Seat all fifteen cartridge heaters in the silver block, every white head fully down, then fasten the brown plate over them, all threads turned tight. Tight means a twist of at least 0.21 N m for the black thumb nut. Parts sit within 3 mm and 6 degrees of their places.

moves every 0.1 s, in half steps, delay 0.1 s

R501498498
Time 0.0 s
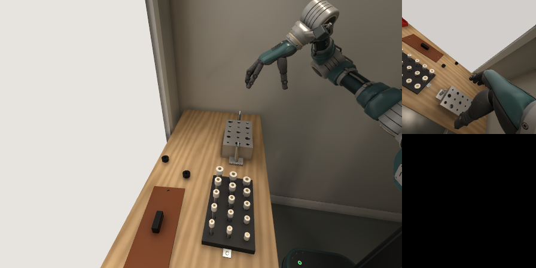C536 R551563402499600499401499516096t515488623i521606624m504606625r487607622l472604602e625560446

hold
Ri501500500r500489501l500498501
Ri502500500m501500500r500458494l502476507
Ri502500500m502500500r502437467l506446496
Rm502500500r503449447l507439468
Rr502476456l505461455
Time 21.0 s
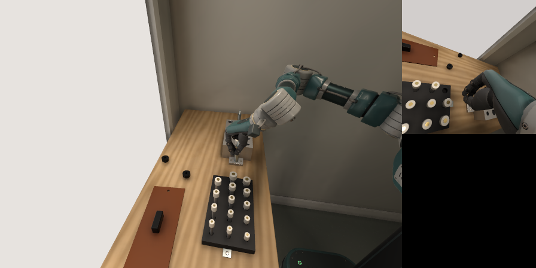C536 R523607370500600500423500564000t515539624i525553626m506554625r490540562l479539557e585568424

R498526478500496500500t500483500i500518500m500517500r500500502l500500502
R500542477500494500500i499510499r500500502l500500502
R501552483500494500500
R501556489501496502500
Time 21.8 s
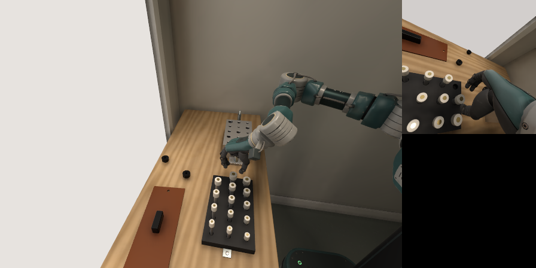C536 R523623366500600500419500559041t515519624i524575625m507575625r490540566l479539560e583576423

hold
hold
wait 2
R501506498t500505500i500496500m500496500
R501514498i500495500m500495500
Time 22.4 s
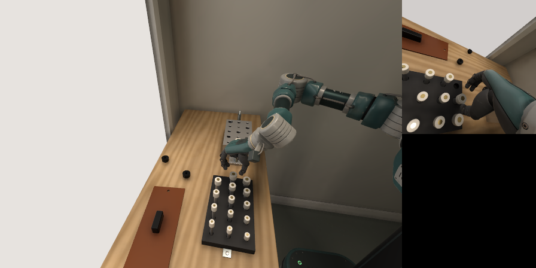C536 R523625366500600500419500559041t515519624i524575625m507575625r490540566l479539560e583576423

R503524497t500505500m500495500
R503528497t500504500i500495500m500495500
R503524497t500504500i500495500m500495500
R501516498t500504500i500495500m500495500
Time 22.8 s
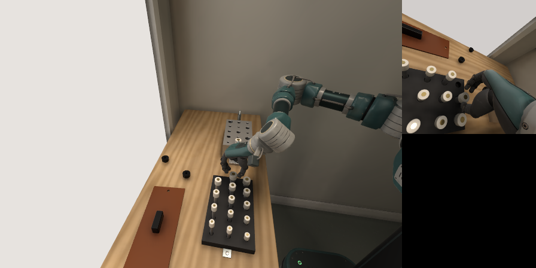C536 R523630366500600500419500559028t515525624i524568625m506568625r490540566l479539560e583579423

R501508498t500504500i500495500m500495500
Rt500502500i500495500m500495500
Rt500501500i499500500m500499500
Rt500508498i499498499m500497498r500500499l500500499
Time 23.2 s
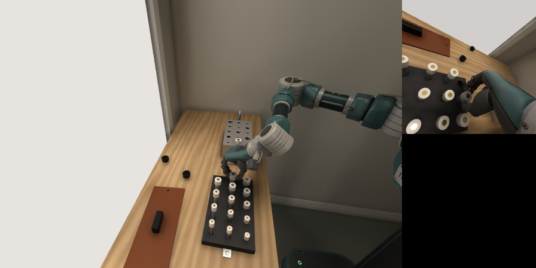C536 R523632366500600500419500559022t515527625i524564626m507564626r490540566l479539560e583579423

R501498498t501516495i499495498m499495497r500500497l500500497
R501494498t502520494i499492498m499492497
R501482498m499491497r500500497l501500497
R501468498i498491497m500490496r500500497l501501498
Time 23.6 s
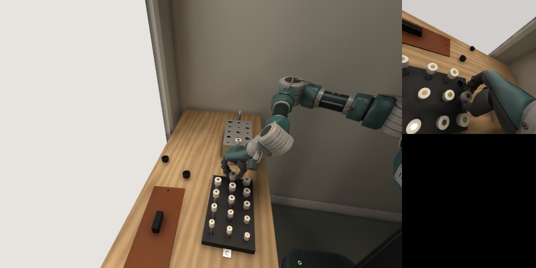C536 R523631366501600500419500559019t515530624i524564625m506564625r490540563l479539557e583579423

R502450499i498490497r500500497l501501498
R503434503500504500500t501517495r500500497l500500498
R502414516500508500500i499491497r500500497l500500498
R504404530500510500500
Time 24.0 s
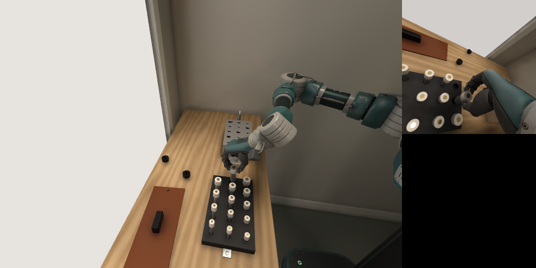C536 R523621366500600500420500560019t515530624i523563625m506564625r491540560l479540555e584575423

R506410552500512500500r500501498l500501498
R510424572500514500500
R511444590500514500500
R512462601502512499500r499501499l500501499
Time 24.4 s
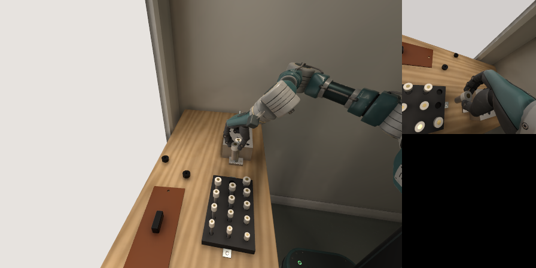C536 R524603377500600500426500567019t515529624i524563625m506564625r491541558l479541552e589567428

R513480604502512499500
R513490606500512500500
R513498606501512502500r500501499
R513502606502510501500
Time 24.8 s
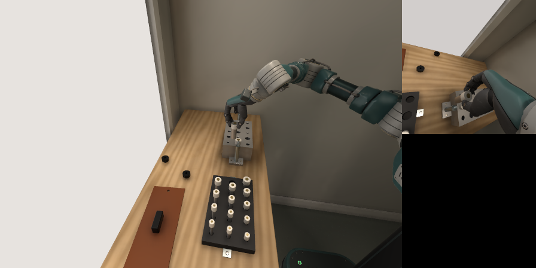C536 R527598403500600499433501574019t515529624i524563625m506564625r490541557l478542551e606567440

R515506606502510499500
R513506606500510500500
R513506606500510500500
R513506606502510499500
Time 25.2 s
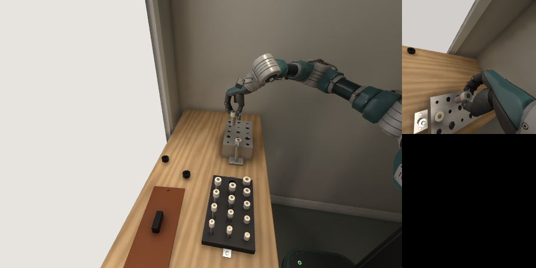C536 R529599424500600500438500578019t515529624i524563625m506564625r490542556l478542551e615570444

R513514600502508501500
R513524592501508502500
R510538566500506500500
R506546536502506499500
